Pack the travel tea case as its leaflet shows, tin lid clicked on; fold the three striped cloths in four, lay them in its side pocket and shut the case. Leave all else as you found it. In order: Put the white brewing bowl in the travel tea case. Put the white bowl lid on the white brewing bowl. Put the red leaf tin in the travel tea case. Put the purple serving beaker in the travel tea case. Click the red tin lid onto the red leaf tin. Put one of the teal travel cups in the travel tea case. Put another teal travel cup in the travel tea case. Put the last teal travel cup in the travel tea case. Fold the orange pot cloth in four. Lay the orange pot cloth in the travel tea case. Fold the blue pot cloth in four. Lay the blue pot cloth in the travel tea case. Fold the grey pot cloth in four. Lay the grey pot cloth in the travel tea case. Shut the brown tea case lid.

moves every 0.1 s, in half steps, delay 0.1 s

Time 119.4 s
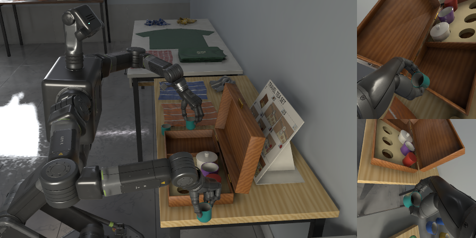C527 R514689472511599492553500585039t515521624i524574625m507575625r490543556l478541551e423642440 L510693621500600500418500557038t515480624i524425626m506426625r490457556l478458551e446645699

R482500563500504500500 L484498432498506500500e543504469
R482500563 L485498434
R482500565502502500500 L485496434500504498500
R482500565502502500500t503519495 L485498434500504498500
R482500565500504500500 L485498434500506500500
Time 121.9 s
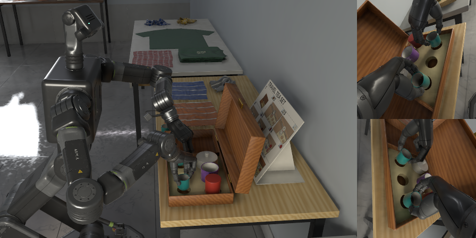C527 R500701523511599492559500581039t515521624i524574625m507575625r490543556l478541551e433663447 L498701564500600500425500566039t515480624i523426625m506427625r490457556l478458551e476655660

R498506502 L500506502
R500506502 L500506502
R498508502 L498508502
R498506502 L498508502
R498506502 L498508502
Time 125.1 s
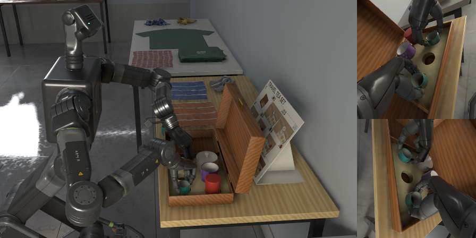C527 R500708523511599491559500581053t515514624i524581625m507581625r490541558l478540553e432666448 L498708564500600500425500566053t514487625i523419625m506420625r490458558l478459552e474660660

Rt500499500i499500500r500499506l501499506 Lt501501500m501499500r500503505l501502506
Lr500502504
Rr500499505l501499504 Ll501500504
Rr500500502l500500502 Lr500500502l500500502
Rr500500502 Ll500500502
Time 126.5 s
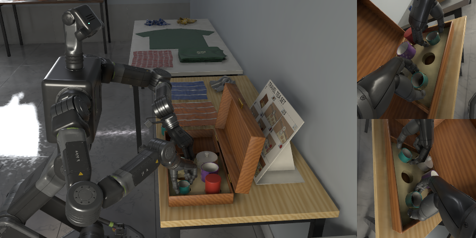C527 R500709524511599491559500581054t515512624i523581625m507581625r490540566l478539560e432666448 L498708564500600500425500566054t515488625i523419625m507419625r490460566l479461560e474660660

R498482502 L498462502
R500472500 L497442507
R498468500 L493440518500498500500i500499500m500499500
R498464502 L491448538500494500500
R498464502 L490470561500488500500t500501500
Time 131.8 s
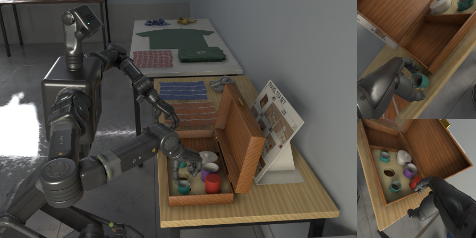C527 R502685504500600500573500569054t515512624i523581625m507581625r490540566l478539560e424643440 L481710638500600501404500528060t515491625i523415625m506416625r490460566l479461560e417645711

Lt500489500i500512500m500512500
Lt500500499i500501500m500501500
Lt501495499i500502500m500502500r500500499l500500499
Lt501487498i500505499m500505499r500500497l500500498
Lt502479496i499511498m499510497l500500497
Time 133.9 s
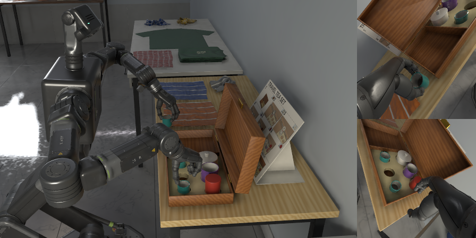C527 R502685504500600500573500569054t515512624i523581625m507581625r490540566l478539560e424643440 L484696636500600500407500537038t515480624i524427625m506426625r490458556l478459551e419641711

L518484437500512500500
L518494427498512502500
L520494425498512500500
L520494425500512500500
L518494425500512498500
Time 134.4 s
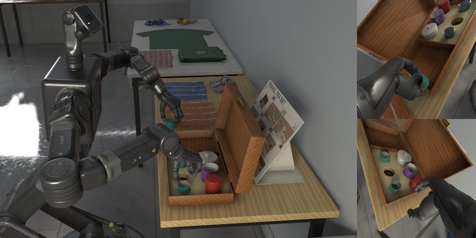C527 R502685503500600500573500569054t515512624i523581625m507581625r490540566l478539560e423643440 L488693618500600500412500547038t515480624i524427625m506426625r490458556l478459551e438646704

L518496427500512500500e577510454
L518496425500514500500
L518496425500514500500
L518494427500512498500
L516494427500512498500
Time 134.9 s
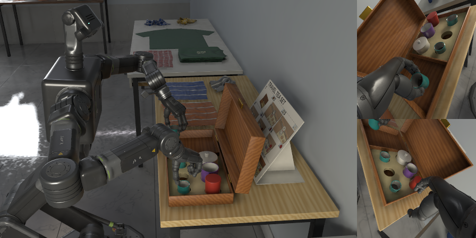C527 R502685503500600500573500569054t515512624i523581625m507581625r490540566l478539560e423643440 L493693599500600500418500557038t515480624i524427625m506426625r490458556l478459551e456649691

L516494425498512500500
L516496425498512500500
L516496427500512500500e549498439
L514496428500510498500
L512494426500508498500
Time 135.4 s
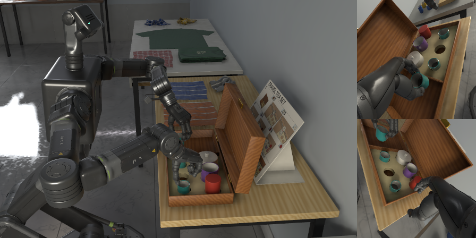C527 R502685503500600500573500569054t515512624i523581625m507581625r490540566l478539560e423643440 L498692580500600500424500565038t515480624i524427625m506426625r490458556l478459551e469649675

L508496425
L504496426
L501498424
L501498424e530498425
L501498424
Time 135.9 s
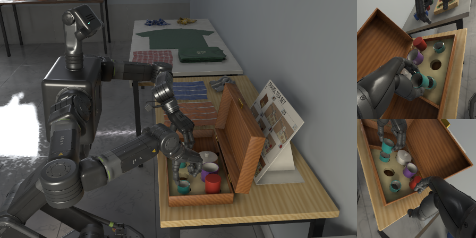C527 R502685503500600500573500569054t515512624i523581625m507581625r490540566l478539560e424643440 L499692561500600500425500566038t515480624i524427625m506426625r490458556l478459551e478651657

L502498426
L500502431
L500510439
L500524459
L500536482
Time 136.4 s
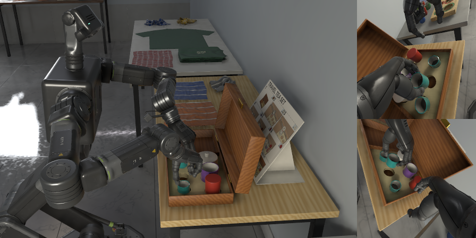C527 R502685503500600500573500569054t515512624i523581625m507581625r490540566l478539560e424643440 L500694544500600500425500566038t515480624i524427625m506426625r490458556l478459551e482652641

L499538496
L498528502
L496514503
L498504502
hold
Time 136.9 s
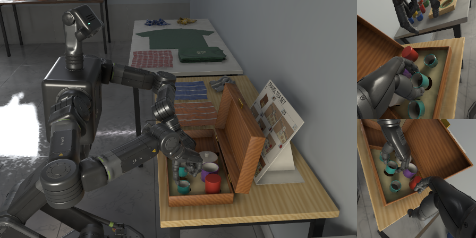C527 R502685503500600500573500569054t515512624i523581625m507581625r490540566l478539560e424643440 L500701544500600500425500566038t515480624i524427625m506426625r490458556l478459551e481656640

Lt502480495i498510498r500499499
hold
hold
hold
L496496503
hold
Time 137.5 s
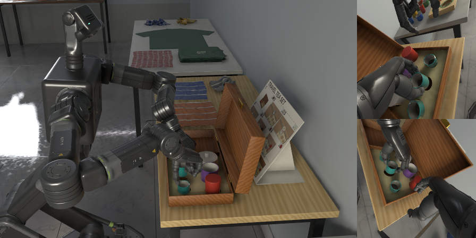C527 R502685503500600500573500569054t515512624i523581625m507581625r490540566l478539560e424643440 L500701544500600500425500566038t515480624i524427625m506426625r490457556l478459551e481656640

hold
L498496502
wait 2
L498500500
L498504500
L498506500e501498496
L498506500e500498498
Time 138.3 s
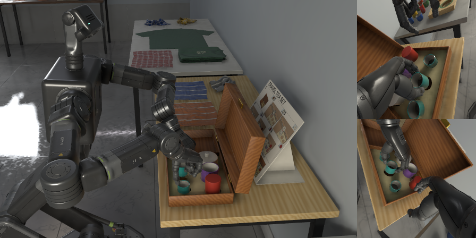C527 R502685503500600500573500569054t515512624i523581625m507581625r490540566l478539560e424643440 L499701544500600500425500566038t515480624i524427625m506426625r490457556l478459551e481656640

L498506500e500500498
L498508500
L498510502
L498508502
L498508502
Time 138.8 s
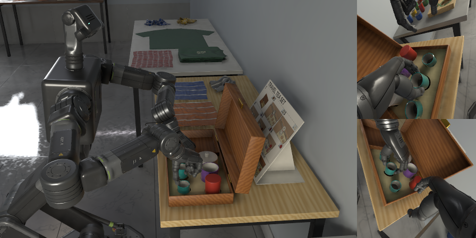C527 R502685503500600500573500569054t515512624i523581625m507581625r490540566l478539560e424643440 L499704544500600500425500566038t515480624i524427625m506426625r490457556l478459551e480657640

L498506502
L498506502
L498508502
L498508502
L498508502
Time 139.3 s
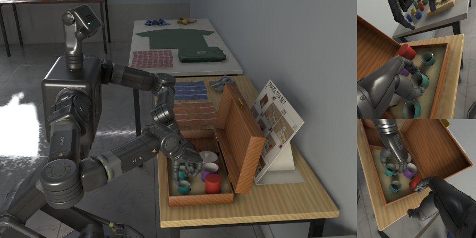C527 R502685503500600500573500569054t515512624i523581625m507581625r490540566l478539560e424643440 L499706544500600500425500566038t515480624i524427625m506426625r490457556l478459551e480659640

L498506502
L498508500
L498508500
L498508500
L498504502
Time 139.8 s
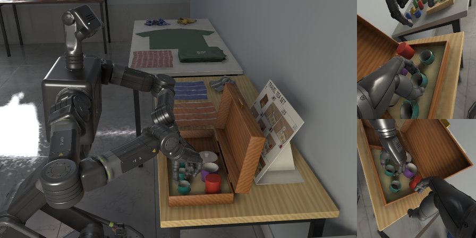C527 R502685503500600500573500569054t515512624i523581625m507581625r490540566l478539560e424643440 L499709544500600500425500566038t515480624i524427625m506426625r490457556l478459551e479660640

L498498502
hold
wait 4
Lt500484497i499508499m500507499
Lt500494499i500503500m500503500
Lt500501500i500499500m500499500
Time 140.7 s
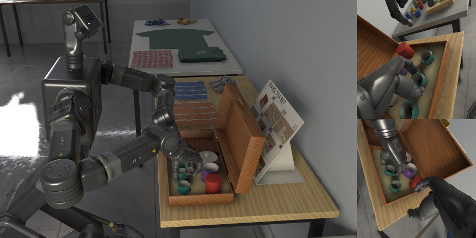C527 R502685503500600500573500569054t515512624i523581625m507581625r490540566l478539560e424643440 L499708544500600500425500566039t515480624i524427625m506426625r490457556l478459551e479660640

Lt500501500
Lt500502500i500498500m500498500
Lt500502500i500498500m500498500
Lt500505500i500495500m500495500r500501501l500500501
Lt500505500i500495500m500495500r500502504l500501503
Li500496500r500503505
Lr500501506l501502506
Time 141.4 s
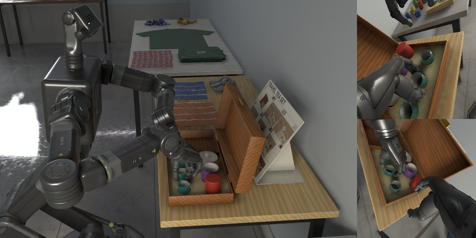C527 R502685503500600500573500569054t515512624i523581625m507581625r490540566l478539560e424643440 L499709544500600500425500566052t515487624i524420625m506419625r490459559l478460553e479660640

Ll500500504
Lr500500502l500500502
Lr500500502l500500502
Lr500500502
hold
Lr500500502l501500501
L498490502
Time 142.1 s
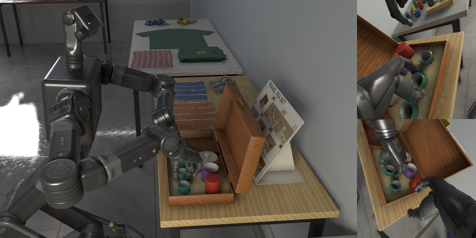C527 R502685503500600500573500569054t515512624i523581625m507581625r490540566l478539560e424643440 L499709544500600500425500566053t515488624i524419625m506419625r490459565l478461559e479660640

L498472502l500500501
L499452504
L500434508
L501434524500498500500
L501448547500494500500
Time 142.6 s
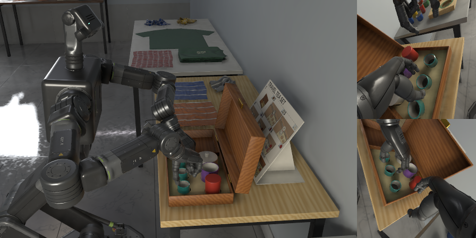C527 R502685503500600500573500569054t515512624i523581625m507581625r490540566l478539560e424643440 L499697545500600500425500566053t515488624i524419625m506419625r490459566l478461559e481654642

L502468569500488500500t500499500m500501500e495480556
L502484583500486502500e489486567
L504492591500486502500i500501500
L504494593500486500500
L504494591500486500500t500499500m500501500
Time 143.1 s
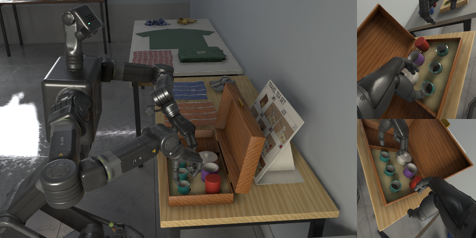C527 R502685503500600500573500569054t515512624i523581625m507581625r490540566l478539560e424643440 L501693565500600499418500557052t515487624i524420625m506419625r490459566l478461559e477652659

L504494591500486500500
L504494593500486500500t500498500i500501500e462490577
L502494593502486500500t500493500i500504500m500503500r500500499l501500499e460486575
L502492593502488500500t500498500i500501500m500501500r500501500l501500500e455486572
L504494591500486502500t500501500e452486569
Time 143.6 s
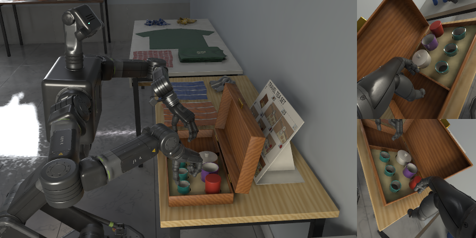C527 R502685503500600500573500569054t515512624i523581625m507581625r490540566l478539560e423643440 L502692588500600500412500547045t515482624i524422625m506422625r490460565l479461559e467650679

L504494591500486502500t500502500i500499500r500500501e447488570
L504494593500486500500e443488562
L504494593500486500500i500501500m500501500
L504494593500486500500
L503494589500488500500t500499500
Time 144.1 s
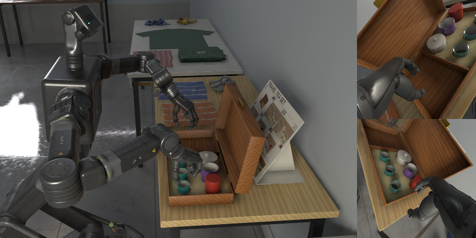C527 R502685503500600500573500569054t515512624i523581625m507581625r490540566l478539560e423643440 L503690611500600500407500536047t515484624i524422625m506422625r490460566l479461559e452647695

L504494581500488500500
L503496567502490500500
L502496549502492500500
L500498533
hold
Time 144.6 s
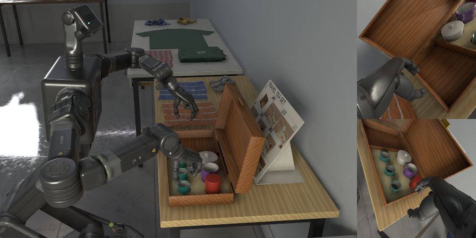C527 R502685503500600500573500569054t515512624i523581625m507581625r490540566l478539560e423643440 L504690626500600500404500528046t515484624i524422625m506422625r490460566l479461559e441645702

L501498504
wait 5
L500500500
hold
hold
hold
B500502500
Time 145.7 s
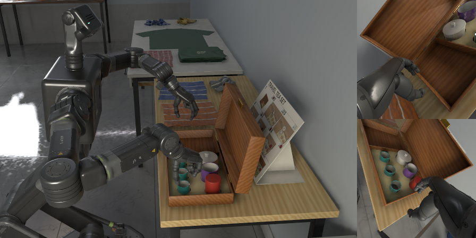C527 R502685503500600500573500569054t515512624i523581625m507581625r490540566l478539560e423643440 L504690626500600500404500528046t515484624i524422625m506422625r490460566l479461559e441645702

B500507500
B500515500
B500524500
B500533500
B500540500
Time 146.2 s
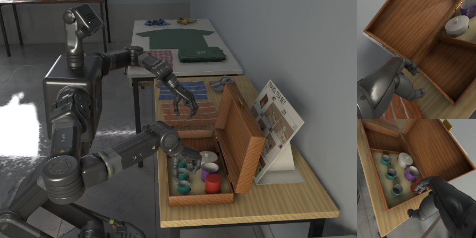C527 R501685512500600500573500569054t515512624i523581625m507581625r490540566l478539560e423643449 L503690635500600501404500528046t515484624i524422625m506422625r490460566l479461559e440645712

B500548500
B500554500
B500560500
B500564500
B500568499
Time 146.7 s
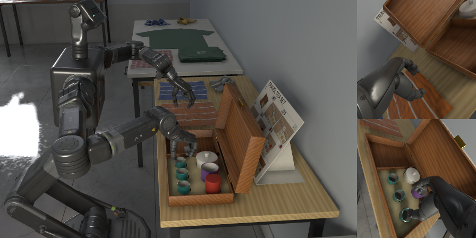C527 R499685541500600500573500569054t515512624i523581625m507581625r490540566l478539560e421643477 L501690664500600500404500528046t515484624i524422625m506422625r490460566l479461559e439645740

B500570499
B500573500
B500572500
B500573500
B500571500
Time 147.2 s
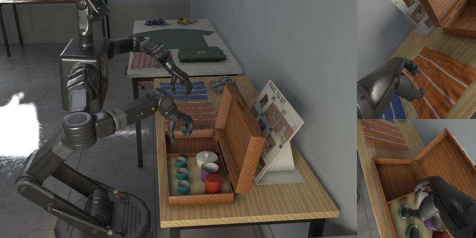C527 R497685578500600500573500569054t515512624i523581625m507581625r490540566l478539560e418643515 L499690701500600500404500529046t515484624i524422625m506422625r490460566l479461559e437645777

B500569500
B501566500
B501561500
B500555500
B500548499
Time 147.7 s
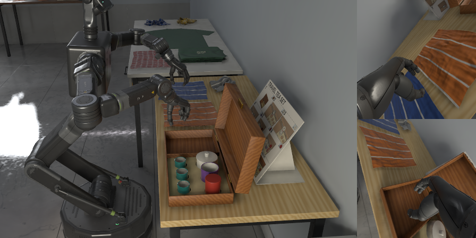C527 R495685612500600500573500569054t515512624i523581625m507581625r490540566l478539560e417643548 L497690735500600500404500529046t515484624i524422625m506422625r490460566l479461559e435645811

B500541499
B500533500
B500526500
B500517500
B500508500
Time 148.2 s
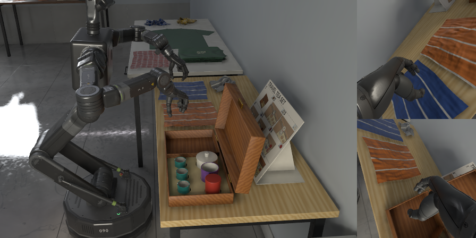C527 R494685628500600500573500569054t515512624i523581625m507581625r490540566l478539560e415643564 L496690751500600500404500529046t515484624i524422625m506422625r490460566l479461559e434645827

L499498496
hold
hold
hold
hold
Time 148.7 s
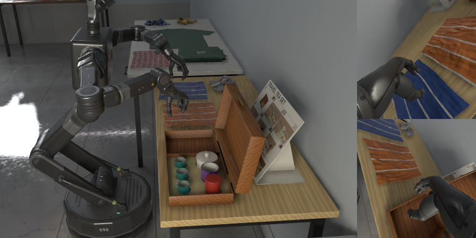C527 R494685628500600500573500569054t515512624i523581625m507581625r490540566l478539560e415643564 L496690751500600500404500529046t515484624i524422625m506422625r490460566l479461559e434645827

E504500
E522500
E545500
E561500
E555500
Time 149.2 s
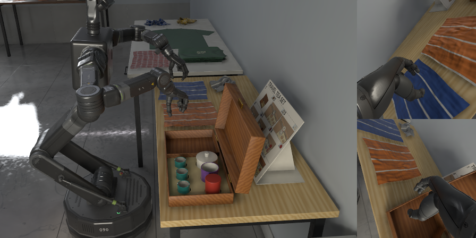C527 R494685628500600500573500569054t515512624i523581625m507581625r490540566l478539560e415643564 L496690751500600500404500529046t515484624i524422625m506422625r490460566l479461559e434645827

hold
hold
hold
hold
hold
hold
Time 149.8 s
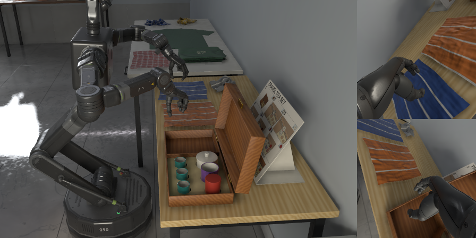C527 R494685628500600500573500569054t515512624i523581625m507581625r490540566l478539560e415643564 L496690751500600500404500529046t515484624i524422625m506422625r490460566l479461559e434645827

hold
R505502512500506500500 L502502492500498500500
R511508525500514500500t500501500 L507506482500494500500
R520516539500522500500t500506500i500497500m500497500r500500499l500500499 L514514469500490500500
R525520550500528500500t500502500i500498500m500498500r500499500l501500500 L518518461500486498500
R531520558500532498500t500506500i500497500m500497500r500500499 L519520457500484498500i500501500m500501500
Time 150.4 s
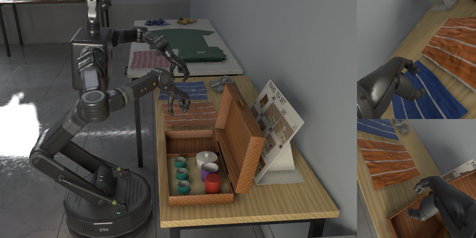C527 R497688635500600500581500558049t515516624i523579625m507579625r490540566l479539559e422653568 L499692745500600500403500523046t515484624i524422625m506422625r490460566l479461559e440648823

R529520558500532498500t500499500i501500500m500499500r500500501 L519520457500484500500
R529520558500532498500t500499500i500499500 L519520457500486500500
R527520558500532498500t500499500i500499500m500499500 L519518457498486498500
R526520560500532498500 L517518457498486498500t500499500
R527520558500532498500 L517520457500484498500
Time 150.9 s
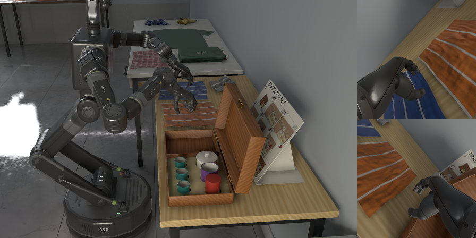C527 R505693649501600501594499533047t515516624i524578625m506578625r490540566l479539560e437670580 L504697734501600500400501510045t515483624i524423625m506423625r490460566l479461559e451653812

R529520556500532498500t500505500i500498500m500498500r500500499l500500499 L519520457500484500500e539514450
R527522556500532500500t500501500i501500500m500499500l499500500 L519520457500486498500
R523526549498530500500t500505500i500497500m500497500l500500499 L516520461500486498500i500501500
R519532543498528498500t500499500i500499500m500499500l500500501 L510526465500488498500
R514542531500518498500r500500501 L508532472500492500500
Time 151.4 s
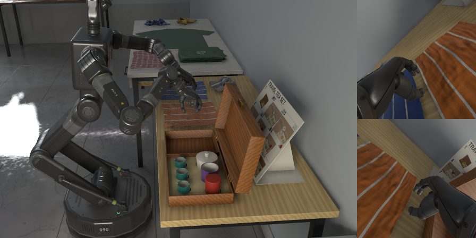C527 R512700662501600500600499507041t515520624i524576625m506575625r490540566l479539559e448680596 L508703724502600500400502497044t515483624i524424625m506423625r490460566l479461559e459658800

R511550521m500501500 L503538480500496500500
R505554512 L501540486
R504548508 L501536490
R502538504 L498530494
R500526504 L498520496
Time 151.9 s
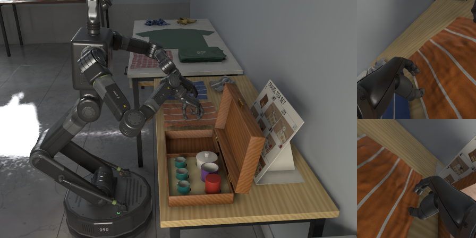C527 R514712665501600500600499504043t515518624i524576625m506576625r490540566l479539560e446685600 L509713721502600500400502496044t515483624i524424625m506423625r490460566l479461559e460663796

R498514502 L498510498
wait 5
R498496500
hold
hold
L498498500
hold
hold
L498500500
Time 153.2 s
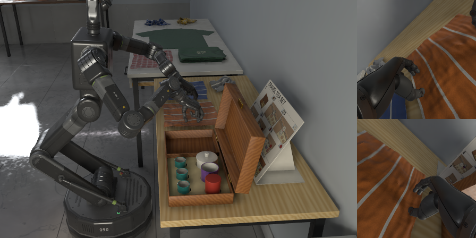C527 R514714665502600500600498504043t515518624i524576625m506576625r490540566l479539560e446686600 L509714720502600500400502496044t515483624i524424625m506423625r490460566l479461559e460664795

R498502502 L498502500
R498504502 L498504502
R498506502 L498506502
R498506500 L498506502
R498506500 L498506500
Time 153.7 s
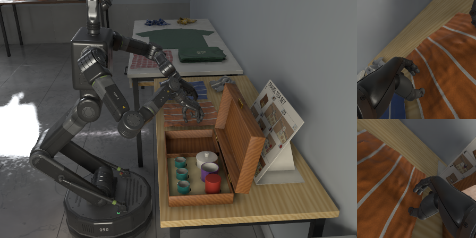C527 R514716665502600500600498504043t515518624i524576625m506576625r490540566l479539560e445686600 L509716720502600500400502496044t515483624i524424625m506423625r490460566l479461559e459665795

R498506500 L498506500
R500504500 L498506500
R498504500 L498504500
R498506500 L498506502
hold
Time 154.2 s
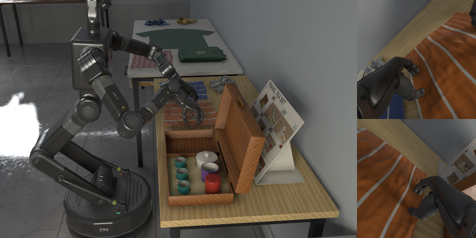C527 R514717665502600501600498504043t515518624i524576625m506576625r490540566l479539560e445687600 L509717720502600500400502496044t515483624i524424625m506423625r490460566l479461559e459666795

L500506502m500501500
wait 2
L498506502t500499501
Rt500499500
R500506500498500502500 L498506502500500502500
Lt500498500i500502500m500502500
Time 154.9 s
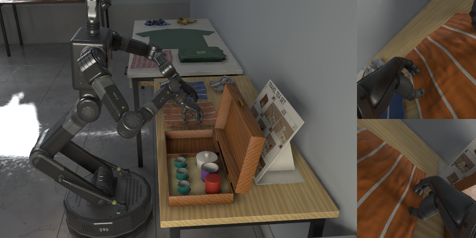C527 R514717665501600500600499504043t515518624i524576625m506576625r490540566l479539560e445687600 L509717720501600500400501496043t515482625i524424625m506424625r490460566l479461559e459666795

R500506500500500502500t500508499i500496499m500496499r500500499l500500499 L500506502500500502500t501492498i500504499m500504499r500500499
Rt501516498i499493499m500493499r500500497l501500497 Lt501485497i499508499m500507498r500500497l500500497
R498504500t502523495i499489498m500490497 Lt501483497i499508499m500507498
R498504500t502522494i499489498m499490497r500500497 Lt501487498i499507499m500506499r500500497
Rt501511497i499492499m500493499r500500497l501500497 Lt499509502i500497501m500497502r500500502l500500502
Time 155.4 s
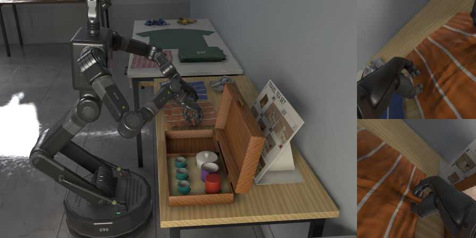C527 R514717665500600501600500504013t516538620i523566623m506566622r490540563l479539557e445687600 L510717720500600500400500496019t516466622i523432624m506432623r490460563l479460557e459666795

R498504500t500499501i500498500m500498501r500500497 Li501494501l500500502
R498498500t499495503i500500501r500500497 L498498500500500500500
Rt499497502i500499501m500499501r500500497l500500498 Lt500508501i501493501m500496501l500500501
Rt500500501m500498500l500500498 Lt500508501m500496501
Rt500502500i500497500m500497500r500501497l500500498
